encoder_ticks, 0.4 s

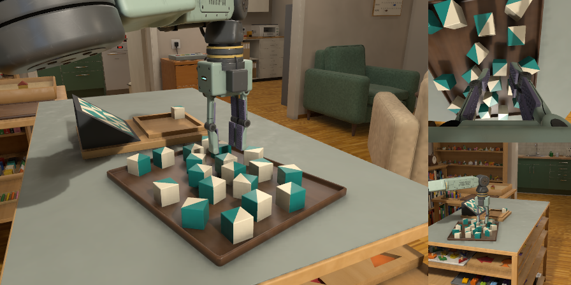R joints 52 105 -86 99 -74 92 -48, 735 -4 69, 0 0 -100, 99 12 0, 40. Torso joints 578. Base. Camera 472 -538 272, 38 86 -33, 91 -41 -2
2634,3246,1072,3173,1203,3090,1497,40,578,0,0,2048

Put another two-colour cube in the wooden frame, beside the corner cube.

2633,3235,1059,3181,1189,3077,1500,40,578,0,0,2048
